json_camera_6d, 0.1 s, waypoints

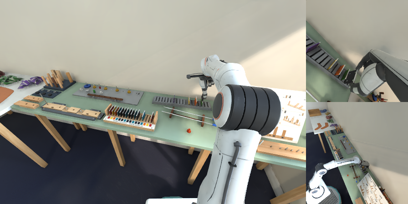R 365 -69 869, 26 77 57, 20 -63 75, 35, tips 21 27 177, 21 104 178, 9 62 96, -14 58 85, -30 57 78. Camera 643, 0 -78 -62
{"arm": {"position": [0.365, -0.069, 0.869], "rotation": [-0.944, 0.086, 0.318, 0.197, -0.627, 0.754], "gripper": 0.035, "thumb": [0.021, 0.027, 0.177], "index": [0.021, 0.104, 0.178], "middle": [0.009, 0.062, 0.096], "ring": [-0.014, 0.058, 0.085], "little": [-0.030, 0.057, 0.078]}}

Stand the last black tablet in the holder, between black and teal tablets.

{"arm": {"position": [0.285, -0.056, 0.853], "rotation": [-0.950, 0.068, 0.304, 0.197, -0.624, 0.756], "gripper": 0.021, "thumb": [0.022, 0.032, 0.176], "index": [0.022, 0.100, 0.177], "middle": [0.009, 0.063, 0.095], "ring": [-0.014, 0.058, 0.084], "little": [-0.030, 0.057, 0.077]}}
